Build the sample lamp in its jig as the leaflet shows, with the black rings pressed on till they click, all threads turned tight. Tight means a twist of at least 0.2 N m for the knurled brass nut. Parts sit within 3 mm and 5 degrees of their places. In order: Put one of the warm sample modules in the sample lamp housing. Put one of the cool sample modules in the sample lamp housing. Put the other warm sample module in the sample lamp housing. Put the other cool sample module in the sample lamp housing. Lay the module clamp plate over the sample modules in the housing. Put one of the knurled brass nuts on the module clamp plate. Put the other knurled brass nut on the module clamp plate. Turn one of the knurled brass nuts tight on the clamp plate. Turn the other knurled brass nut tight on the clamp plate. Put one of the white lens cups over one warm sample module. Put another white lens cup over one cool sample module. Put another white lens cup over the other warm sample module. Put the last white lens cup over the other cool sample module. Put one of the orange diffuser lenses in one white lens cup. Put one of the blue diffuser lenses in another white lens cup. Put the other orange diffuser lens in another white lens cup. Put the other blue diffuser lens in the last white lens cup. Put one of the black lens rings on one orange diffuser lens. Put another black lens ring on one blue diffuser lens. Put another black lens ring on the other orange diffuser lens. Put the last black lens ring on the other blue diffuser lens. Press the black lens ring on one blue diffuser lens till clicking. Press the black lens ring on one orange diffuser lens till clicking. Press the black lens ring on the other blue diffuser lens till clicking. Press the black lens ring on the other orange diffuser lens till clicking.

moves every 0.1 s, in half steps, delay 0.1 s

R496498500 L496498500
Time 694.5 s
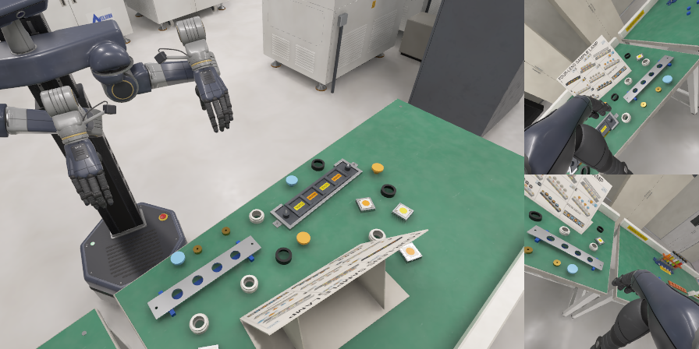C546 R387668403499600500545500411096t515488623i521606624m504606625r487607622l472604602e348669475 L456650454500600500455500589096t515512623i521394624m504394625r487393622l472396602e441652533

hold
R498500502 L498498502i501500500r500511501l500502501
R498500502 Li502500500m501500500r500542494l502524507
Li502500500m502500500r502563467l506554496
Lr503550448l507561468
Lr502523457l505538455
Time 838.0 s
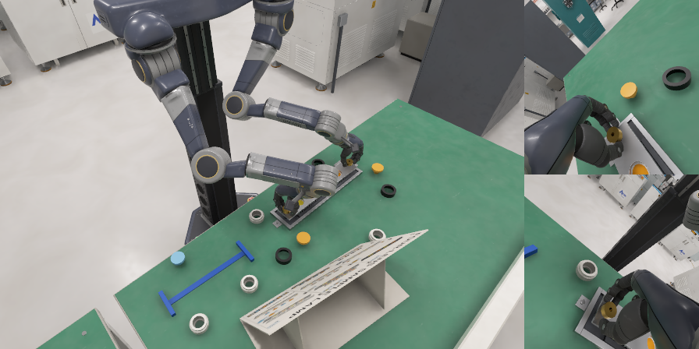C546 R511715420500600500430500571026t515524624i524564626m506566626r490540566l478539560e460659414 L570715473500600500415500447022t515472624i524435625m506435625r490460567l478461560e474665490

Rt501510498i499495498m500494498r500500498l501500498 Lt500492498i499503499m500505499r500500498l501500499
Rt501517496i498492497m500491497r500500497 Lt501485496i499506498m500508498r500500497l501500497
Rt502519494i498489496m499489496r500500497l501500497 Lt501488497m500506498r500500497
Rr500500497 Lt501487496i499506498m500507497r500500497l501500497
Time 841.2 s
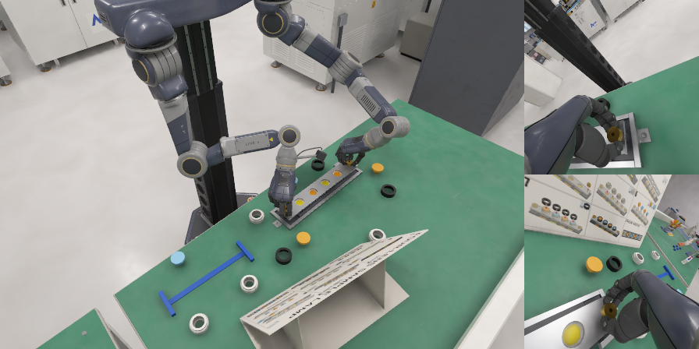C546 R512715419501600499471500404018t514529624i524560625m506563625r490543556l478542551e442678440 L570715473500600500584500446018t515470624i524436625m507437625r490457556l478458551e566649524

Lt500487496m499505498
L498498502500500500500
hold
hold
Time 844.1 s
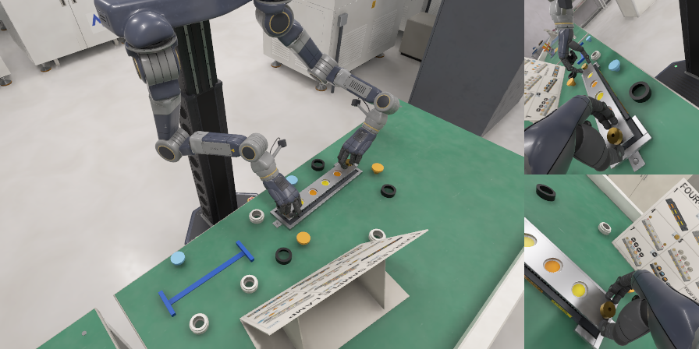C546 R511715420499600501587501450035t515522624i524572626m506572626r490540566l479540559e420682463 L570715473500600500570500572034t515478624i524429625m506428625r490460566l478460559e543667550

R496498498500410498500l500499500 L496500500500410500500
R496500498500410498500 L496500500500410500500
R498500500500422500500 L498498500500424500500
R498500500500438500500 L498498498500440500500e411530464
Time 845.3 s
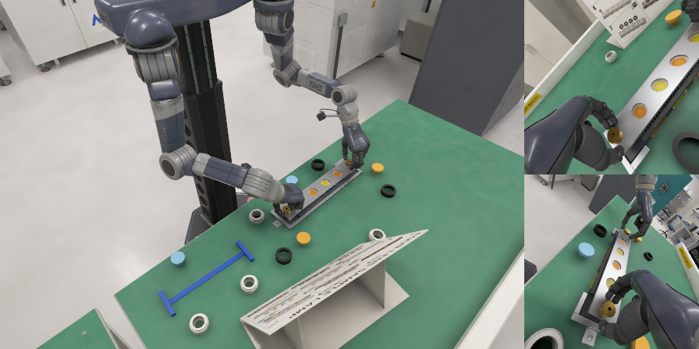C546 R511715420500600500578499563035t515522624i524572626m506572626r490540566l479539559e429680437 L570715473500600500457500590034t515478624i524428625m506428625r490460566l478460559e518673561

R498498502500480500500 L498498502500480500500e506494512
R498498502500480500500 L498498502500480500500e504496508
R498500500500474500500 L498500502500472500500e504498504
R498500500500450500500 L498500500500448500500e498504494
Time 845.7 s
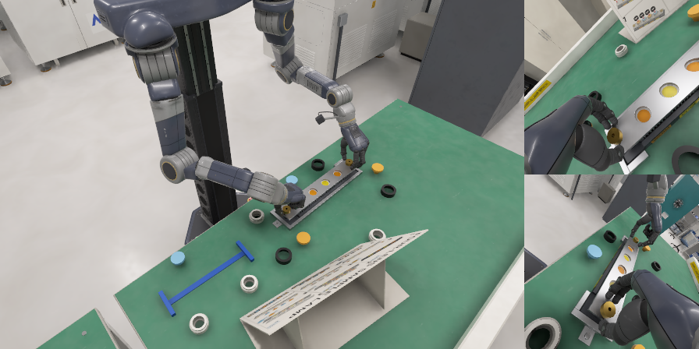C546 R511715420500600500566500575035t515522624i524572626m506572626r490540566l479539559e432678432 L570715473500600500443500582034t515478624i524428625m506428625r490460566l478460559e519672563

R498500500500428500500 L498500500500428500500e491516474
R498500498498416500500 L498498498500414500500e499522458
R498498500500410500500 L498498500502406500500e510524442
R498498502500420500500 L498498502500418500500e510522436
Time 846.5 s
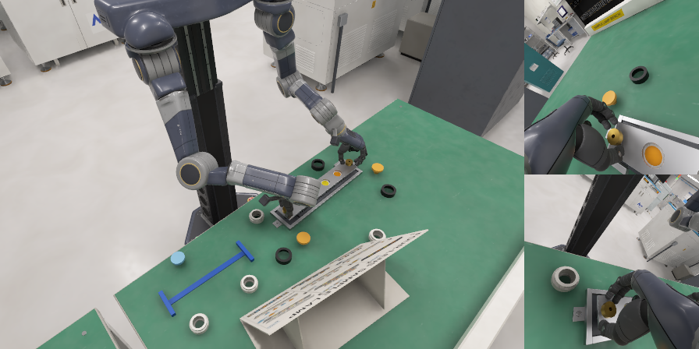C546 R511715420500600500468500595035t515522624i524572626m506572626r490540566l479539559e452663414 L571714472500600500400500490034t515478624i524429625m506428625r490460566l478460559e515681540

R498500500500456500500t500502500i500498500m500498500r499500500 L492504504502456500500t500498500
R500498502500458500500t501507499i500496499m500496499r500500499l500500499 L500500504500458500500t501494499i500503500m500503499
R500498502500458500500t500498500i500501500m501500500r500500501l500501500 L500500502500458500500t500501500i500501500m501500500
R498498500498468500500t500499500i500501500e520482493 L498498500500466500500
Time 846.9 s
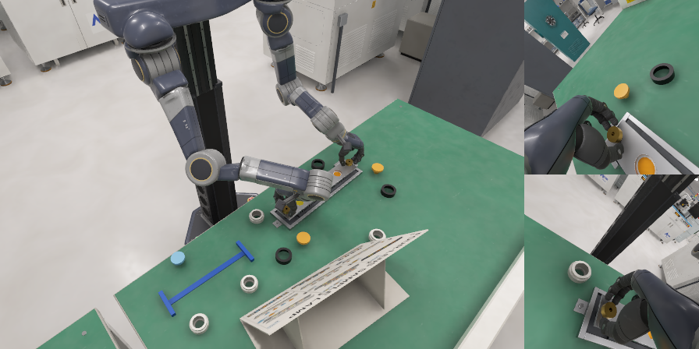C546 R511715419500600501438500579026t515527624i524568625m506568625r490540565l479539559e458659413 L570715473500600500410500457026t515473624i524432625m506431625r490460566l478460559e523680534

R496500502500484500500i500501501l500500501 Lt500503501i500499500m500499501
hold
Rm499500500
R498498500t500503501i500494500m499495501 Lt500494500i500504500m500505500
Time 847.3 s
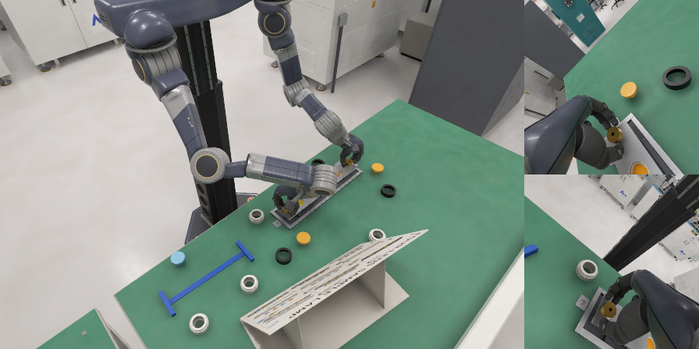C546 R511715420500600501430500571029t515525624i524569626m507569625r490540567l478539560e459657413 L570715473500600500415500447030t515476625i524431625m506430625r490460566l478460559e525679532

Rm500495500
Rt500504500i500493499m500495500 Lt500494500i500504500m500505500
Rt500505500i500494500m500494500 Lt500495500i500504500m500501500
Rt500505500i500497500m500499500 Lt500500499i500504500
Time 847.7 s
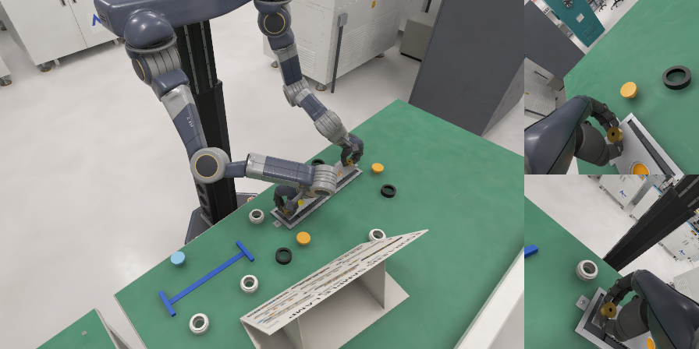C546 R511715419500600501430500571021t515528625i524563625m506565626r490540567l478539560e459657413 L570715473500600500415500447021t515471625i524435625m506434626r490460566l478460559e525679532

Rt500504499i500498499m500498499r500500499 Lt500495499i500501500m500503499
Rt501513496i499495498m500494497r500500497l501500498 Lt501487496i499505498m500508497r500500498l501500498
Rt502520493i498491496m499490495 Lt501483496i499506498m500509497r500500497
R498498502498508500500t502520493i498490496m499489495r500500497l501501497 L498500502500508498500t501485495r500500497l501500497
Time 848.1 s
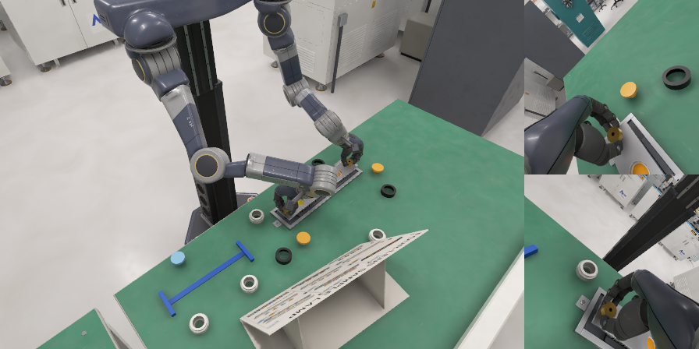C546 R511715419500600501430500571018t516530624i524562625m506564625r490540564l479539558e459657413 L570715473500600500415500447019t515469624i524436625m506435625r490460564l479460558e525679532

R498498502500524500500t501521493i498489496m499488495r500500497 L498500502500522498500t501484495i499506498r500500497
R498498502500538500500r500500497l501500497 L498500502500536500500t501483495i499507498m499509497r500500497l501500498
R498498502500546500500r500500497l500500498 L498500502500548502500t501482494m499510496r500500497l500500498e406516507
R498498502500550498500r500500497l500500498 L498500500498552500500t501481494i498508498r500500497l500500498
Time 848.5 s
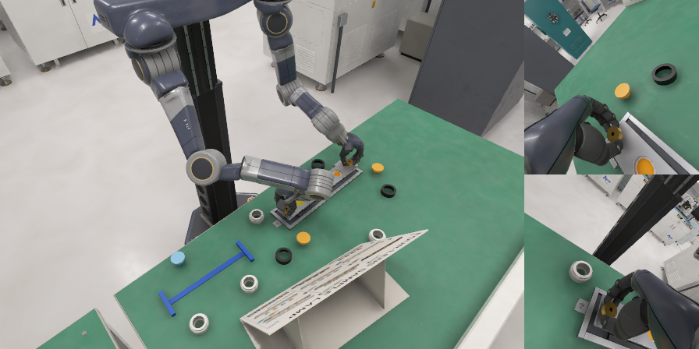C546 R511715419500600500450500587017t515530624i524561625m506564625r490540561l479540555e455660413 L570715473499600500404499471018t516469624i524436625m506436625r490460561l479460555e512682535

R500498502500554498500r500501497l500500498 L498498498498554498500t501479493i498509498m500511496l500500498e339502448
R500498502500562500500 L498498498500562498500i498509497r500499497l500499498
R500498500500572500500m500489496r500501498l500501498 L498500500500574498500i499509497l500499498
R500498500500580500500 L498500502498582498500
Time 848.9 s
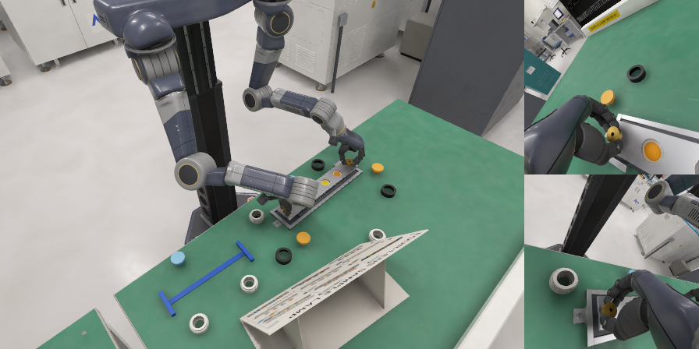C546 R511715420500600500496500600017t515531624i524561625m506564625r490541558l479540553e445668417 L570715473499600500402499518017t516469624i523437625m506436625r490460557l478459552e485680526

R500498500500586500500e439540544 L498500502498588498500
R500498500500588500500m500488495r500501499l500501499 L500500500500590498500r500498499l500499499
R500498500500592500500 L500500500500594500500
R502498500498596500500 L498500500500598500500
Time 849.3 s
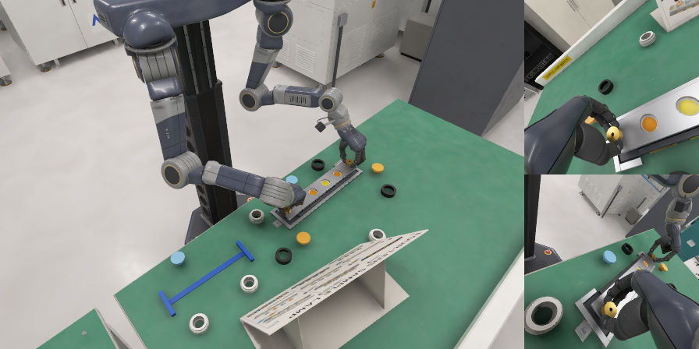C546 R511715420500600501560500580017t515531624i524562625m506564625r490542557l478541552e432677430 L570715473500600500435500576017t516469624i524437625m506436625r490458556l478458551e488681528

R502498500498596500500r499501499 L498500498500600500500
R500498498500596498500 L498500498500600500500t500479492r499499500
R500498498500596500500 L498498498498598502500e613498529
R500498498500596500500 L498498498500598502500
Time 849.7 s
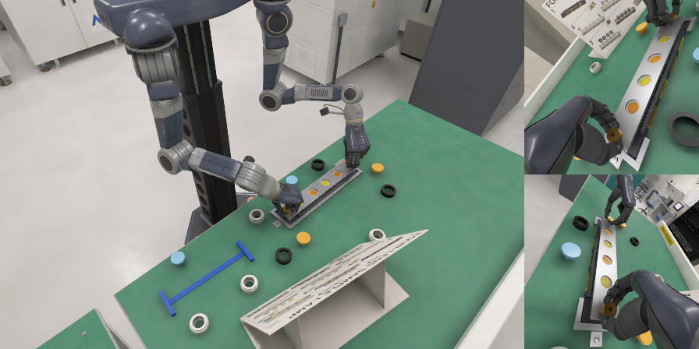C546 R511715420500600501598500518017t516530624i524561625m507564625r490542556l478542551e424682452 L570715473500600500505500600018t516470624i523438625m506437625r490457556l478458551e509682533

R498498496498594500500 L498500500500598500500
R498498496498592500500 L496498498500594500500
R498498496500588500500 L496498498500590502500t499478493i499507498m500509496
R496498496500586500500 L496498500502588502500
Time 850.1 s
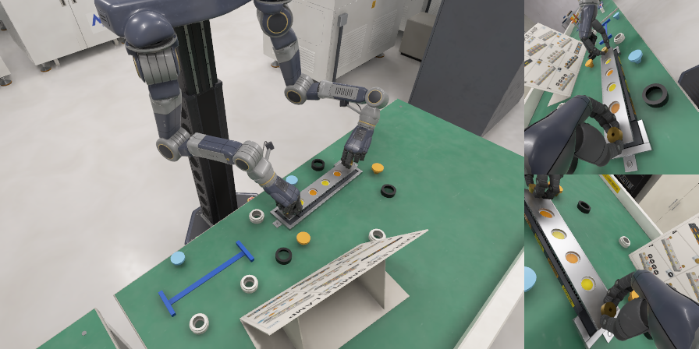C546 R511715420500600501587501450017t516530624i524561625m507564625r490542556l478542551e420682463 L570715473500600499569500572017t516470624i524437625m506437625r490457556l478458551e532676535

R496498498500584500500 L496498500502586500500
R498498498498584500500 L496498500502586500500
R496498498500588502500 L496498500500590500500e569454470
R496498498500594500500 L496498498500594500500e577440474
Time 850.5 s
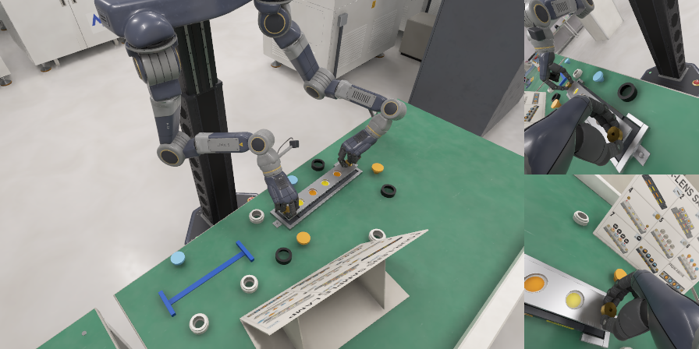C546 R511715420500600501539501408017t515530624i524561625m506564625r490542556l478542551e424682452 L570715473500600499599500514018t516469624i524437625m506436625r490457556l478458551e548668530

R496500498500596500500 L496498500502598498500t498478492e583426474
R496498498500598500500 L496498500502600498500e579416468
R496498500502576502500 L496498502502576500500e557430468
R496498500502536502500 L496498502502536500500
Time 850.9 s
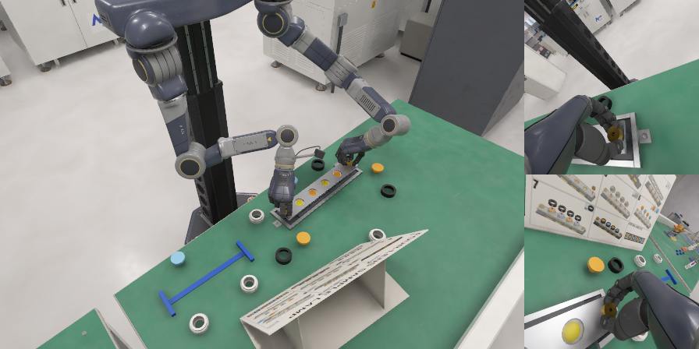C546 R512715419500600499473499404017t515530624i524561625m506564625r490542556l478542551e442678439 L570715472500600499586500449017t516469624i524436625m506436625r490457556l478458551e564652524

Lt497479493i498509497
hold
hold
L496498500500500500500
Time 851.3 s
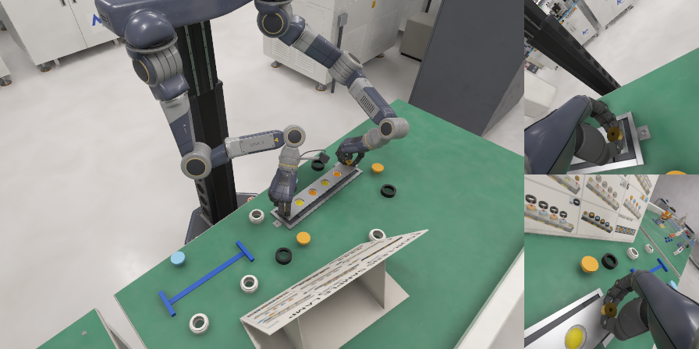C546 R512715419500600500469500405017t515530624i524561625m506564625r490542556l478542551e443678438 L570715473500600499584500445018t516469624i524437625m506436625r490457556l478458551e564651524

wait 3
Rt501513496i499494498m500493497 Lt498487496i499505498m500507497
Rt500502500i500499500m500499500 Lt500498500i500501500m500501500
Rt500499500i500501500m500501500 Lt500501500i500499500m500499500
Rt500498500i500502500m500502500 Lt500502500i500498500m500498500
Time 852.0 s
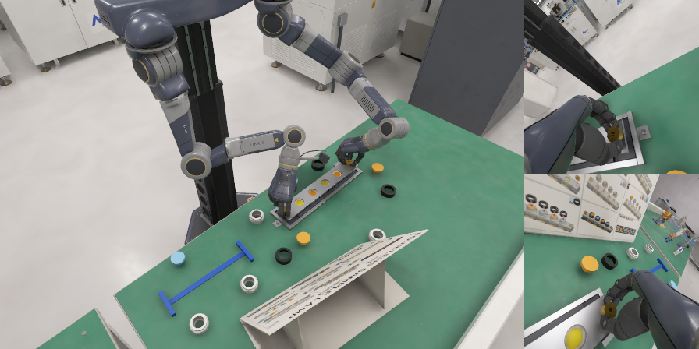C546 R512715419500600500469500405020t515529625i524562625m507565626r490542556l478542551e443678438 L570715472499600498583500445020t517471625i524435625m506435626r490457556l478458551e564651524

R496498502t500497500i500503500m500503500 Lt499503500i500497500m500496500
Rt500496500i500505500m500505500r500499501l500499501 Lt499505500i500496500m500496500r500501501l500501501
Ri500506500m500503500r501497503l500499504 Lt499505499i500496500r500500503l500500503
Ri500504500r500498506l500499503 Lt499503499i500499500r500502506l500501504
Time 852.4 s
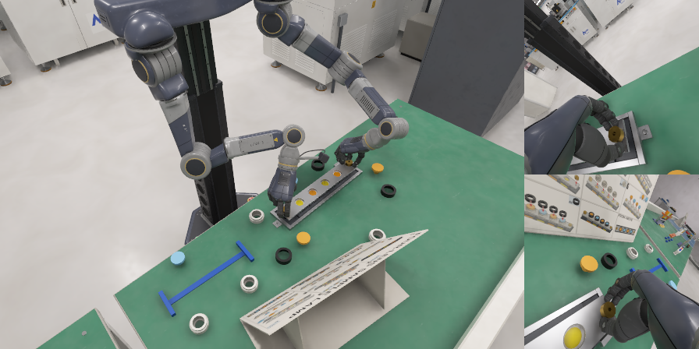C546 R511715420500600500469500405029t515525625i524568625m507570626r490541557l478541553e443678438 L570715472499600499583500445030t516475625i524431625m506431626r490458557l478459552e564651524

Rl501498503 Lt499500500r500501503l501503504
Rr500500503l501498503 Lr501503504l501502504
R498498500500494500500t500497500i500502500m500502500r500500502l501499503 L498498502502494498500t500502500i500498500m500498499r501502503l501501504
R496498500500480500500r500500502 L496498502502480500500i500497500r500501503e504494508
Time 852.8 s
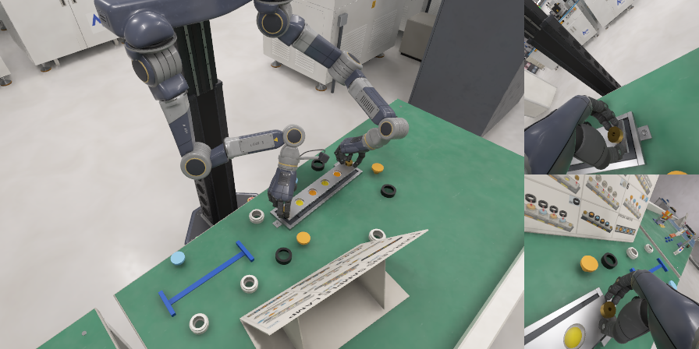C546 R511715420500600500471500404031t515524625i524570625m507570626r490540563l479539557e443678438 L570715473500600500585500447031t515476625i524431625m506430626r490461563l478461558e564651524

R496498500500460500500t500498500r500500502l501500502 L496498502500458500500t500502500m500498500e503496524
R496500500500432498500r500500502l500500502 L498496502500430500500r500500502
R498500502500412498500r500500502 L496498502500410500500r500499502l500500501
R498498502500406498500 L496498502500406500500e464538567
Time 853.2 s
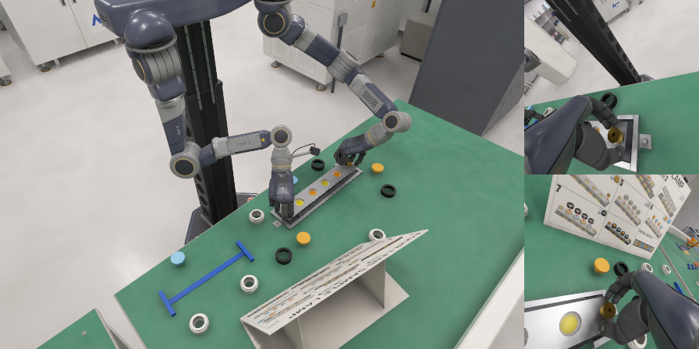C546 R511715420500600501518501402035t515522625i524571625m507572626r490540565l479539559e429681446 L570715473500600500600500493035t515478624i524428625m506428625r490460566l479461559e561655533

R498498500498406498500 L496498502500408500500
R498498500498412498500 L498498500500412500500
R498498498498416498500 L498500500500414500500
R498498498498416498500 L498500500500416500500
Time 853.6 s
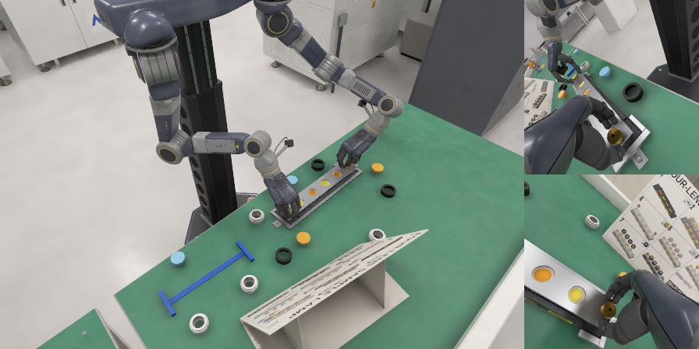C546 R511715420499600501576501435035t515522625i524571625m507572626r490540566l478539559e420682462 L570715473500600500581500558035t515478625i524428625m506428625r490460566l478461560e549664546

R496498498500416498500 L498498500500416500500
R496500498500412498500 L498498500500412500500
R498500500500406500500 L496500500500408500500
R498498500500414500500 L496498498500416498500
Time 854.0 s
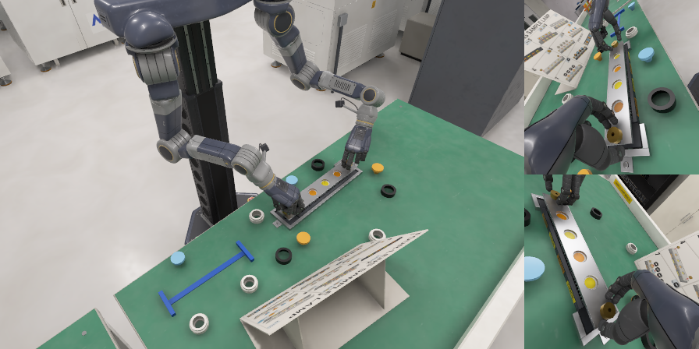C546 R511715420499600500600501497035t515522625i524571625m507572626r490540566l478539559e422683457 L570715473499600500526501596035t515478625i524428625m506428625r490460566l478461560e526676550

R496498498500432498500 L496498498502432498500
R496500500500442500500 L496500500502444500500
R498500502500446500500 L498500500500448500500
R498500500502454500500 L500496500500454500500
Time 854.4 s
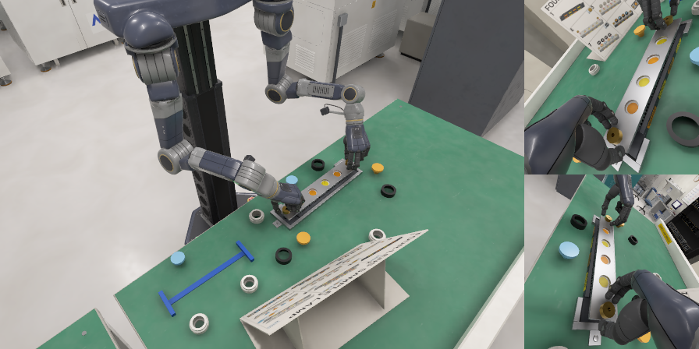C546 R511715420500600500590500544035t515522625i524571625m507572626r490540566l478539559e426681445 L570715473500600499479501598035t515478625i524428625m506428625r490460566l478461560e503682535

R498500500502462500500 L498496500502462500500e419492378
R498500500500464500500 L494500500502466500500e440486420
R498500502500464500500 L494502502502466500500e453486457
R498498502500466500500 L496502504502466500500e461488477
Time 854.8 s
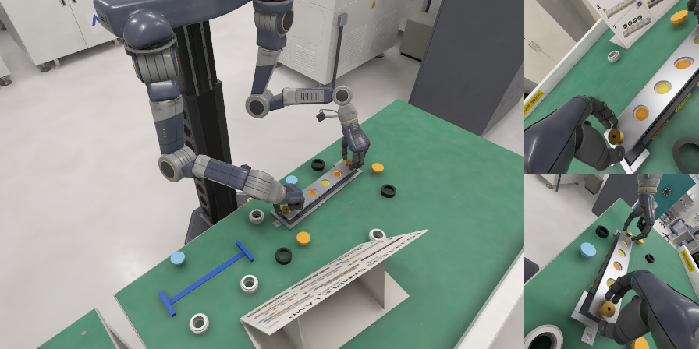C546 R511715419500600500573499568035t515522625i524571625m507572626r490540566l478539559e429679436 L570715472500600499451500587035t515478625i524428625m506428625r490460566l478461560e488680516

R498498502500450500500 L498500502502448500500e454484483
R498500502498424502500 L498500502500422500500e433472464
R498500500498410500500 L496500500500410500500
R500500500500406500500e562448430 L496502500502406500500e431428394
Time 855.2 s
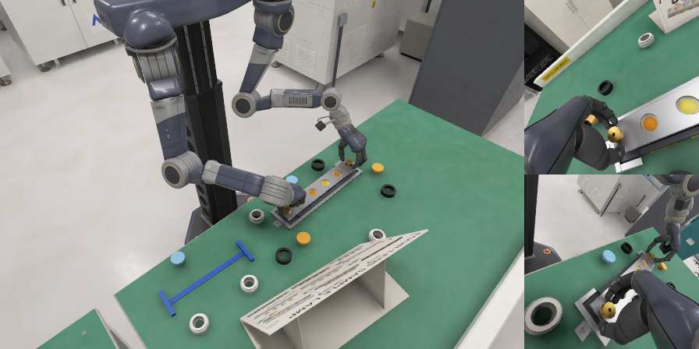C546 R511715420500600499529501596035t515522625i524571625m507572626r490540566l478539559e438673422 L569715473499600499413500550035t515478625i524428625m506428625r490460566l478461560e474673506

R500498500502410500500 L498498500502408498500
R500498500500416500500 L500498500502414498500
R500498502500422500500t500502500m500499500 L500498500502422500500t500499500
R498498504500434500500t500507499i499497500m500496499 L502496498500434500500t500493499i499503500m500503499r500500499l501500499e510448438
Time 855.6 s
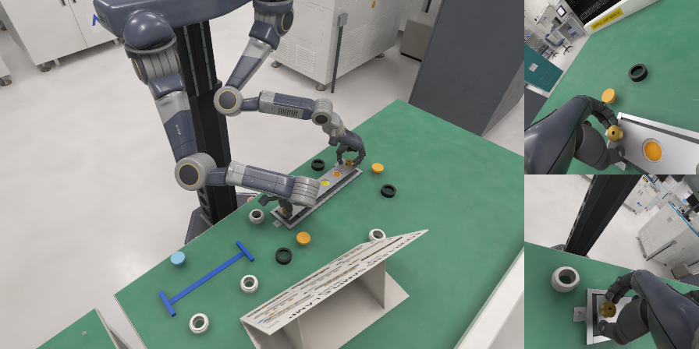C546 R511715419500600500464500593034t515522625i524571625m507571626r490540566l478539559e452662413 L569715473499600500401499486035t515478625i524428625m506428625r490460566l478461560e467653481

R498500504500442500500t500502500i499500500m500499500 L502496498500442498500t500498500i500503500m500503500r500501500l501500500e518508496
R498500502500446500500t500507499i499496500m500496499r500501499l501500499 L502498500500444498500t500492499i500504500m500504499r500500499l500500499e531564543
R500498502498460500500t500498500i500499500m499500500r500501500l501500500 L500500502500458500500t500501500i500501500m500501500r500500501l500500501e538576557
R500498502498482500500t500498500r500500501 L498502504502480500500t500502500l500500501
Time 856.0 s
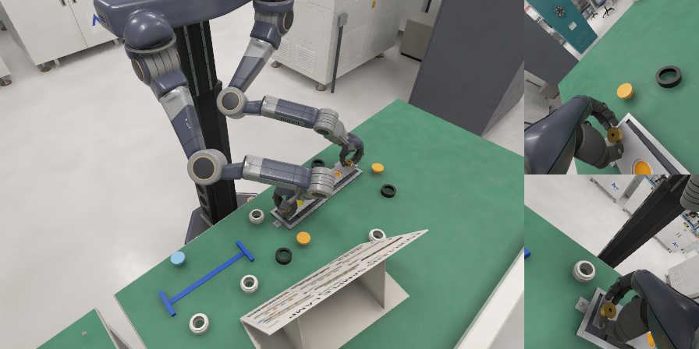C546 R511715419500600500431500573026t515527624i523568625m506568625r490540565l479539559e458658412 L570715473500600500414500449025t515472624i524432625m506432625r490460566l479461559e472662487

Ri501501500m500501500r500500501 L498500502i500499500l500500501
hold
Rt500505500i500495500m500495500 Lt500496500i500505500m500504500r500500499l500500499
Rt500505500i500495500 Li500505500
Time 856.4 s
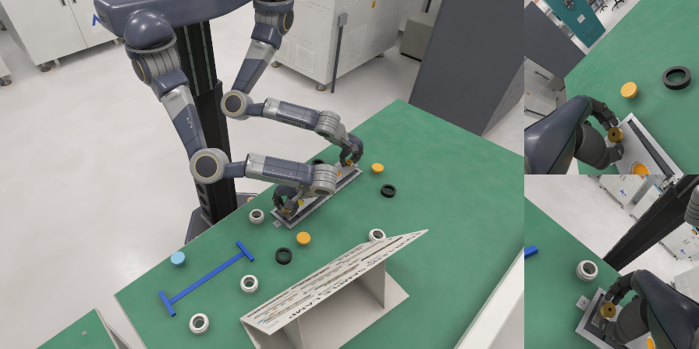C546 R511715419500600500430500571028t515525624i524568625m506568625r490540566l479539559e459657412 L570715473500600500415501447028t515475624i524432625m506432625r490460567l478461560e472663487

Rt500505500i500495500 Lt500496500i500505500m500504500
Rt500499500i500495500m500495500 Lt500496500i500499500m500504500
Ri500495500m501500500 Lt500499500i500499500m500505500
Rt500506499i499498499m500498499 Lt500497499i500503499m500501499
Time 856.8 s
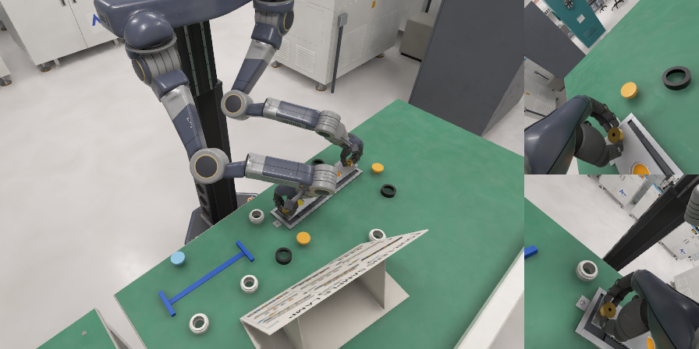C546 R511715419500600500430500571022t515526625i524563626m506564626r490540566l479539559e459658412 L570715473500600500415500447021t515471624i524433626m506436626r490460566l478461559e472663487

Rt501516496i499496498m500495497r500500497l500501498 Lt501491497i499507498m500504498r500500498l501499498
Rt502523493i498492497m499491496l500500497 Lr500500497
R500498502500508500500t502522493i499490497r500500497 L498500502498508500500t501490498i499507499m500505498r500500497l501500497e500508512
R498498502500522500500m500490496r500500497l501500497 L498500502498522500500t501488497m500506498r500500497l500500498
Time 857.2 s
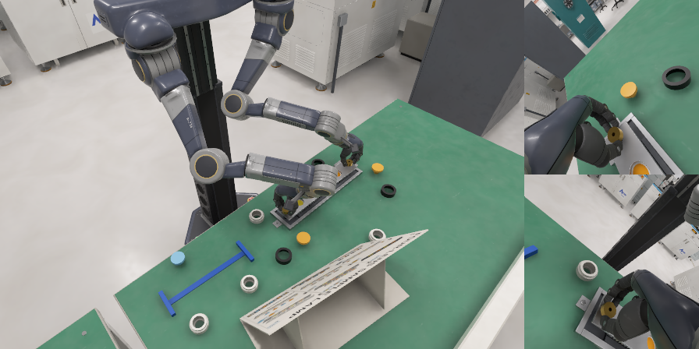C546 R511715419500600500432500573019t515530624i524563625m506564625r490540563l479539557e459658412 L570715473500600500414500449019t515470624i524435625m506436625r490460563l479460557e472663488

R498498504500546500500m500490496r500500497 L498500502500548500500t501487496i499508498r500500497l500500498
R498498504500574500500t502517495i498492498m500491497r500500497l501501498 L498502502500576502500r500500497l500500498
R500498504500592498500t501514496i498494498m499493498r500500497l500500498 L498502502500592502500t501486495i499509497m500507497r500500497l501499498
R500498502500596498500t502516495l500500498e429546524 L498500502500598500500t501484495i498510497m499508497l500499498
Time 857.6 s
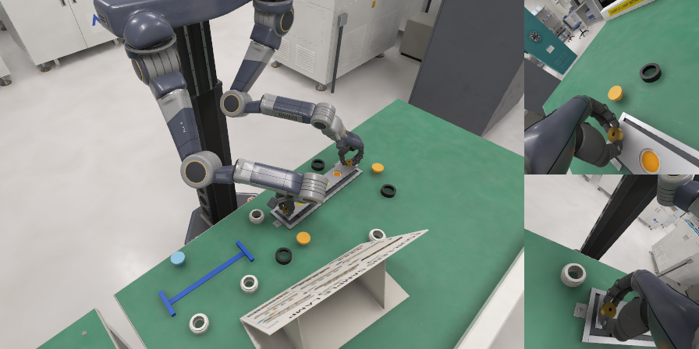C546 R511715419500600500477500597019t515529624i524562625m506564625r490540560l479540554e449664415 L570715473499600500400499499018t515469623i524435625m506436625r490460560l479460554e471671503

R500498502500596500500t502518494i499492497m499491496r500501497l500500498 L498500502500598500500t501482494i498511496m499509496r500499497l500499498
R500500502500598500500t502516496i499493498m500492497l500501498 L498500500498598502500l500500498
R500500502500598500500t502514496m500493497 L498500500498598502500i498511497l500499498
R500498502500596500500t502515495m500492497r499501499l500501499 L498498500498598500500r499499499
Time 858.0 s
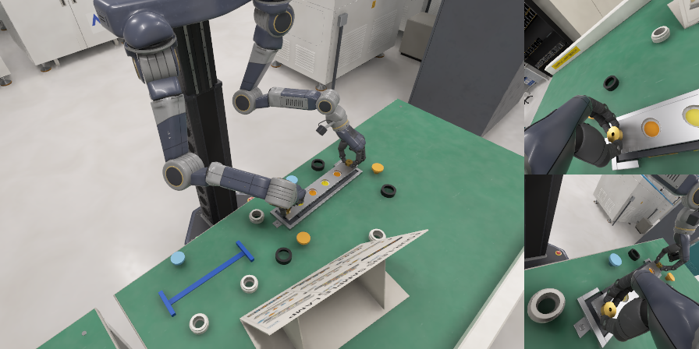C546 R511715420500600500549500587019t515529624i524562625m506564625r490541557l479540552e434675426 L570715473500600501426500567017t515469623i524436625m505437624r491459557l479459552e483679522

R500498500500596500500t502518494i499492497l500501499 L498498500498598500500
R500498500500596500500t502520493i498491497m500491496r500501499 L498498500498600500500
R500498500498596500500t502521493m499490496r500502499l500501500 L498498500500600500500i499510497r500498499
R500498500498596500500 L498500500500598502500e630490558
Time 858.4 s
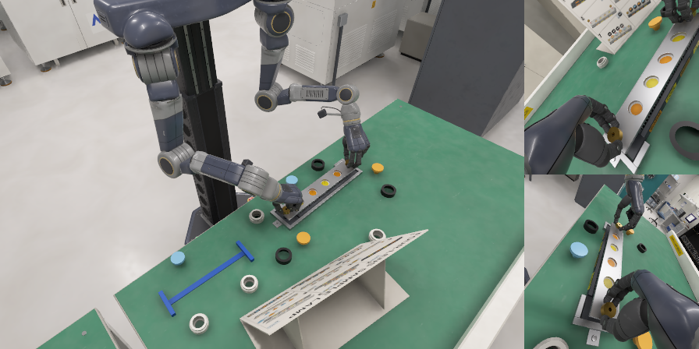C546 R511715420499600500595500531018t515530624i524562625m506564625r490542556l478541551e425682448 L570715473501600501493499600017t515469624i524436625m505437624r490458556l478458551e505682533

R500498498500596498500 L498500500498596502500
R500498498500594500500 L496498500498594502500
R500498498498590500500 L496498498500590500500
R498498498498586500500 L496498498500588500500
